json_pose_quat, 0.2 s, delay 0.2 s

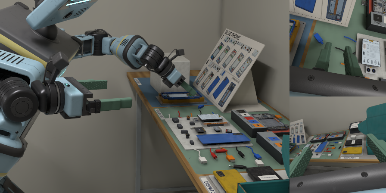R 373 -396 297, 85 52 -7, 52 -85 -8, 110. L 597 391 86, 74 16 -66, 21 -98 0, 26. Base. Camera 471 -1390 585, -3 96 -28, 100 3 1
{"right": {"position": [0.373, -0.396, 0.297], "rotation": [0.214, -0.711, -0.170, -0.648], "gripper": 0.110}, "left": {"position": [0.597, 0.391, 0.086], "rotation": [0.045, -0.905, -0.096, -0.411], "gripper": 0.026}, "base": [0.000, 0.000, 0.000]}

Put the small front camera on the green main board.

{"left": {"position": [0.588, 0.296, 0.085], "rotation": [0.045, -0.906, -0.095, -0.410]}}
